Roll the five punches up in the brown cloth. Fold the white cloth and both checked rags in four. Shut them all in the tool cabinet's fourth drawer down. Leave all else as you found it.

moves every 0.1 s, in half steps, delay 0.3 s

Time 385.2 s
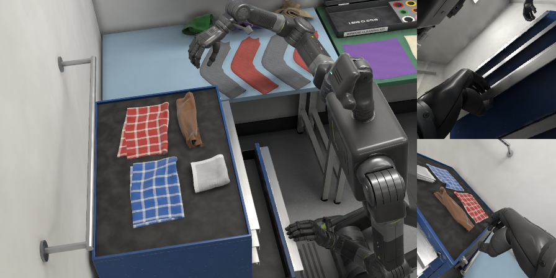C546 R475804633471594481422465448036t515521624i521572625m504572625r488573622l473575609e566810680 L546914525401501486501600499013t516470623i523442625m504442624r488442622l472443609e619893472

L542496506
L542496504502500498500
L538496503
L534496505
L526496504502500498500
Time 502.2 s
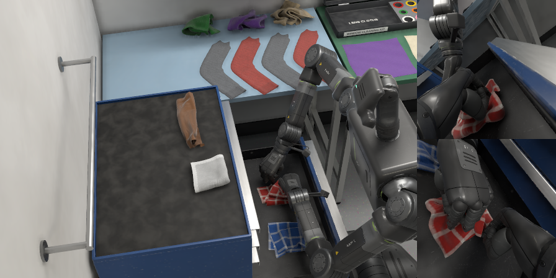C546 R536928595497600498428496431000t521543581i518544623m506543575r490540566l477539560e585827660 L555927584497594534509534406000t521456581i517452625m506456574r490460566l478461560e569880469

R486502500
R486502500i499505502
R488500500
R490500500
Ri499507502 L500500498
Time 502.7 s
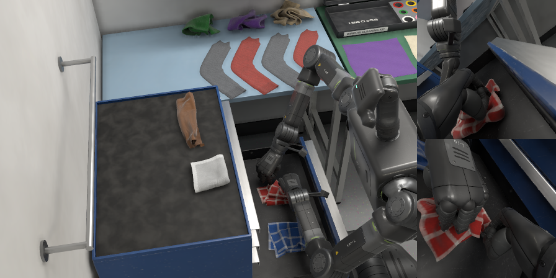C546 R533928595497600497428496431000t521543581i518545623m506543575r490540566l477539560e584827659 L554927584497594534509534407000t521456581i517452625m506456574r490460566l478461560e569880469

R496502500i498507502
hold
Ri498507502
Ri498508502
hold
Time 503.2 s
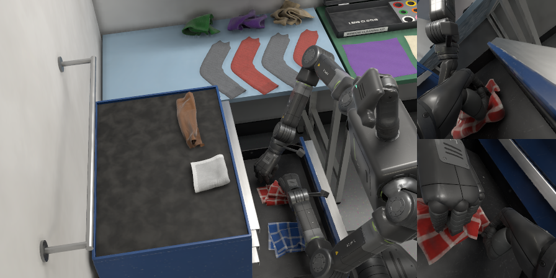C546 R531928595497600497428496431000t521544581i517546624m506543575r490540566l477539560e583828659 L554927584497594534509534406000t521456581i517452625m506456574r490460566l478461560e569880469

L500498498
R498496500i498508502 L500486498
R498488500 L500472494
R498478500i498508502 L500452484
R500470500i500501500 L497444470500498500500
R500466502500502500500i500497499 L493454452500494500500
R500466502502504498500 L489472438502492500500
R500468500502508498500 L488488428502492500500
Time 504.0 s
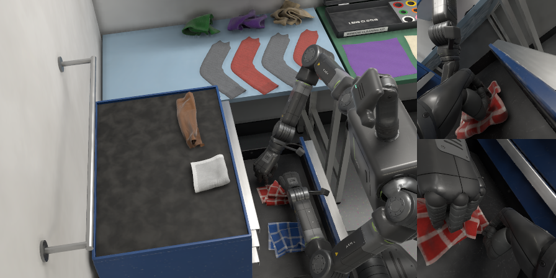C546 R531927595497600498428496431000t521544581i517552626m506543575r490540566l477539560e583826659 L554923583497594534509534406000t521456581i517453624m506456574r490460566l478461560e569880467

R500474498502512496500 L486492424502492500500
R500480498502514496500 L486492424500492500500
R500484498504514496500 L486492426500492500500
R500488498504514496500 L486492426500492500500
R500492498504514494500 L486492424502492500500
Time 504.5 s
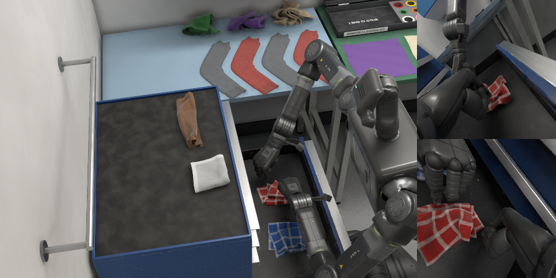C546 R530919596499600499424498435000t521544581i517547624m506543575r490540566l477539560e586822661 L552916569494594534514535407000t521456581i517453624m506456574r490460566l478461560e571879453

R500492496502514494500 L486492426502492500500
R500492496502514496500 L486492426502492500500
R500492498504516496500 L486492424500492500500
R502494498504516496500 L486492424500492500500
R502494496504514494500 L486492426500492500500
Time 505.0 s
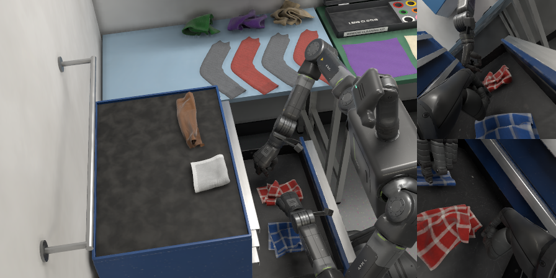C546 R530917596503600501417503444000t521544581i517547624m506543575r490540566l477539560e586822661 L548915551492593535521536409000t521456581i517453624m506456574r490460566l478461560e575875436

R502494496504514494500 L486492426502490500500
R500492496504514496500 L486492424502490500500
R500494498502514496500 L486492424502492500500
R500494498502514496500 L484492424500492500500
R500494498502514494500 L486492428500492500500
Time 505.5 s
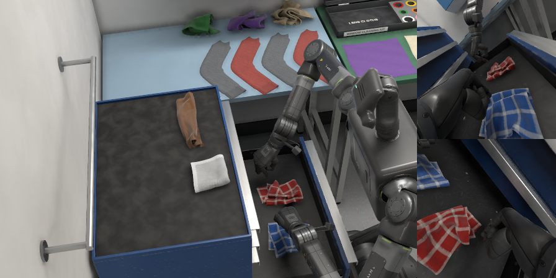C546 R531916595508600503411508455000t521544581i517547624m506543575r490540566l477539560e585822660 L545913533489593535527536411000t521456581i517453624m506456574r490460566l478461560e581868421

R500494496504512496500 L489494434500492500500
R500494498504510496500 L491494442500494500500
R502496498502508498500 L493494456500496500500
R500496498502506498500 L495496470502496500500
L498498484
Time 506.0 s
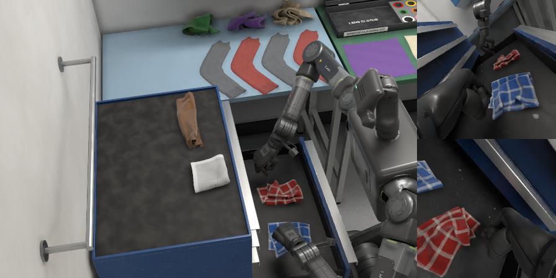C546 R531915595512599504407512466000t521544581i517547624m506543575r490540566l477539560e583824660 L541911515487593534534537413000t521456581i517453624m506456574r490460566l478461560e586858409

R500498498500502500500 L498498492
L500498498
hold
hold
hold
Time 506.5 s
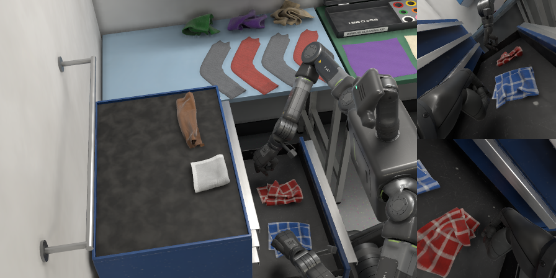C546 R531914595513599505406514470000t521544581i517547624m506543575r490540566l477539560e582824660 L540911509486593535536538415000t521456581i517453624m506456574r490460566l478461560e588853404

hold
Rt500501507i499510503
Rt498493527i497529505l501500500
Rt496470542i497546502
Rt494447533i499546497
Rt496454515i500531495l501500500
Rt499473499i501514496
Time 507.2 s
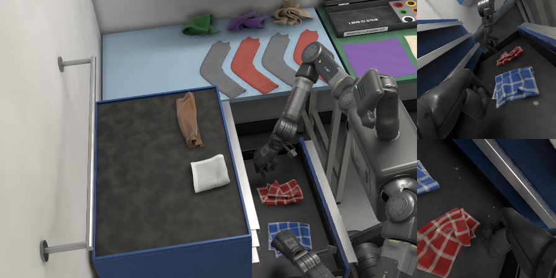C546 R531914595513599504406514470000t520542600i515566628m506543575r490540566l478539560e583824660 L540911509486593535536537415000t521456581i517453624m506456574r490460566l478461560e588853404

Rt500490498
hold
hold
R502498496500504498500t500502501i500498501
R502498494500510494500t500508501i500492500
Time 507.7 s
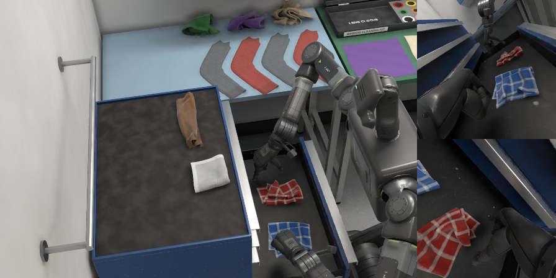C546 R531914595513599504406514470069t515488623i515602625m506543575r490540566l479539560e583824660 L540911509486593535536537415000t521456581i517453624m506456574r490460566l478461560e588853404

R502498488500518492500t500513501i500489500
R502500486502522490500t500513501i500490500
R502500484502524488500i500489500
R502500484500524486500i500488500
R502500484500526486500t500503498i500490500
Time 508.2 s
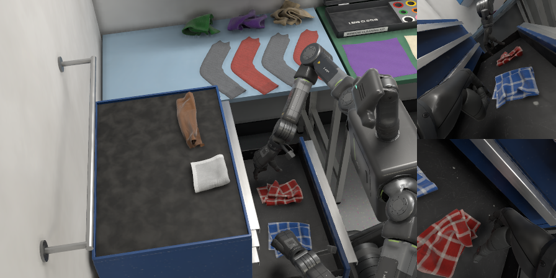C546 R531914593517598503404518478055t515497624i515591625m506543575r490540566l479539560e581826659 L540911509486593535536537415000t521456581i517453624m506456574r490460566l478461560e588853404

R504500484500526488500t500508499i500496500
R504500484502526488500t500510500i500498500
R504500484502524488500t499500500i500497500
R502502484502524486500t500503500i500493499m501500498r500500499l500500499e472516485
R502500486500524488500t500503500i499500500m501500500r500500501l500499500e474510485
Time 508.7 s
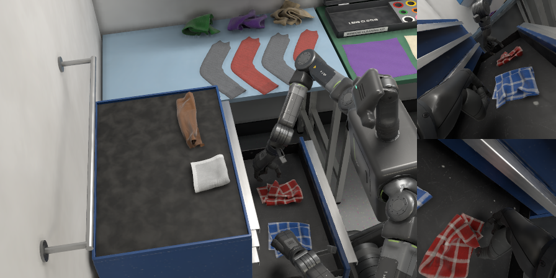C546 R532915590528596498404528498036t515509624i515578626m506543575r490540566l479539560e576830656 L540911509486593535536537415000t521456581i517453624m506456574r490460566l478461560e588853404

R502500486500522490500r500500501l501500500
R504500488500520490500t500504500
R504500490500514492500i500501500
R502498494500510494500
hold
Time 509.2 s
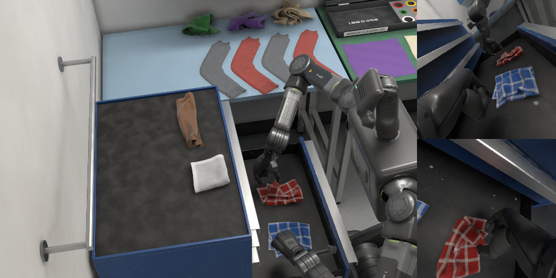C546 R533915586536593493408537516031t515514625i515576626m507543574r490540566l479539559e571834653 L540911509486593535536537415000t521456581i517453624m506456574r490460566l478461560e588853405

hold
hold
R502502500
R502506500
R502510498
R504512498502502500500
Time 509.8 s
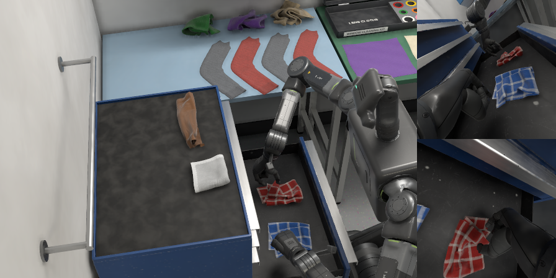C546 R533915585540591490412541522029t515516625i515577626m507543575r490540566l479539559e569835652 L540911509486593535536537415000t521456581i517453624m506456574r490460566l478461560e588853405

R504514498
R504516500
R502516498
R504514498500500502500
R506514498
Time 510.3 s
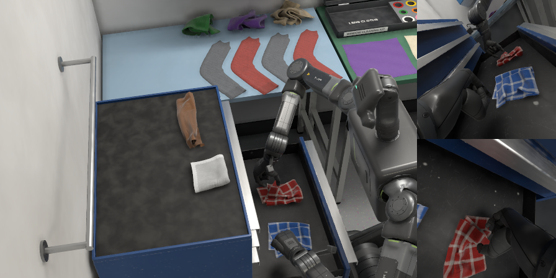C546 R533919585540591490412541523029t515516625i515577626m507543575r490540566l479539559e568837651 L540911509486593535536537415000t521456581i517453624m506456574r490460566l478461560e588853405

R508512500
R510510498
R510504498
R510502498
R508500500
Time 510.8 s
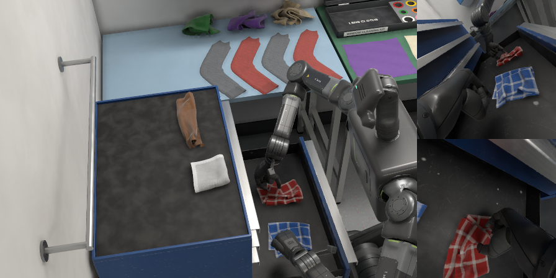C546 R534922584539592490412540523029t515516625i515577626m507543575r490540566l479539559e568839651 L540911509486593535536537415000t521456581i517453624m506456574r490460566l478461560e588853405

hold
hold
hold
Rt500503500i500496500
Rt500505500i500494500
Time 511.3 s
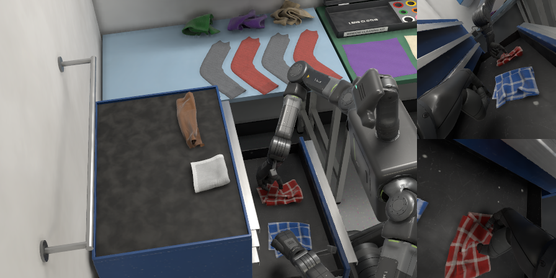C546 R536923584539592490412540523029t515516625i515577626m507543575r490540566l479539559e569839651 L540911509486593535536537415000t521456581i517453624m506456574r490460566l478461560e588853405

Rt500505500i500494500
Rt500505500i500494500
Rt500504500i500494500
Rt500504500i500494500
Rt500505500i501494500
Rt500505500i501493500
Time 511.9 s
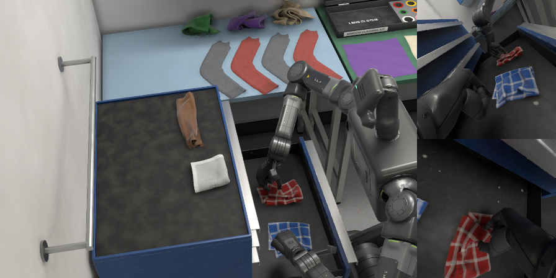C546 R536923584539592490412540523019t515522625i515569626m507543575r490540566l479539559e569839651 L540911509486593535536537415000t521456581i517453624m506456574r490460566l478461560e588853405

Rt500505500i501493500
Rt499505500i500494500
Rt499505500i500493500
Rt500505500i501493500
Rt500506500i501493499
